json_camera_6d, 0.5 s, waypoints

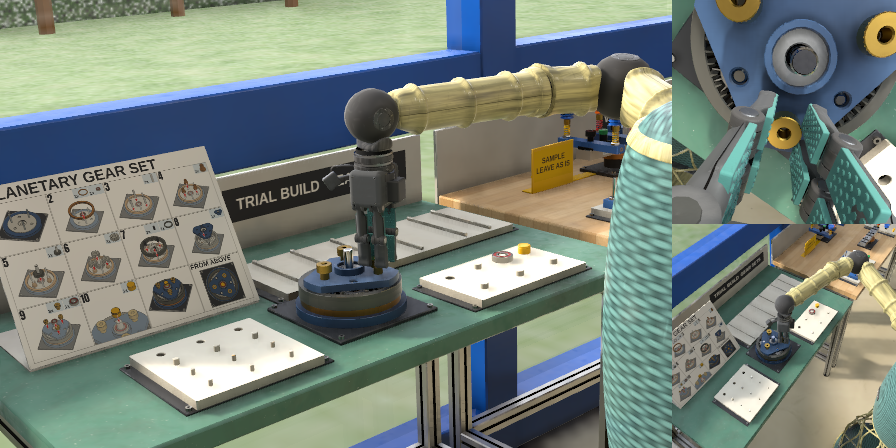R 69 48 1622, 5 96 28, 44 -27 85, 23. Camera 615, -6 -96 -28
{"arm": {"position": [0.069, 0.048, 1.622], "rotation": [-0.896, -0.080, 0.437, 0.441, -0.274, 0.854], "gripper": 0.023}}

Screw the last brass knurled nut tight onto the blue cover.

{"arm": {"position": [0.069, 0.052, 1.624], "rotation": [-0.080, -0.274, 0.958, 0.996, -0.069, 0.063], "gripper": 0.013}}
